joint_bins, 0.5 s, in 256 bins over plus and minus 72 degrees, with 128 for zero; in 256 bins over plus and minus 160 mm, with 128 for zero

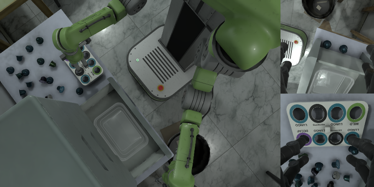R joints 0 -29 57 84 48 -131 -41, 443 -195 110, 14 0 -99, 1 100 0, 70, tips 18 -43 147, 18 43 147, -18 43 147, -18 -43 147. L joints 35 -13 64 67 75 -165 -124, 410 430 175, 0 0 -100, 96 28 0, 126, tips 18 74 147, 18 -74 147, -18 -74 147, -18 74 147. Torso joints 724. Base. Camera 371 178 1230, -5 -6 -100, -78 63 0

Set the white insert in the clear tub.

128 130 123 127 124 134 124 96 128 138 128 128 118 128 128 118 128 128 138 128 128 128 128 128 128 128 128 220 128 118 128 128 138 128 128 138 128 128 118 128 128 128 128 128
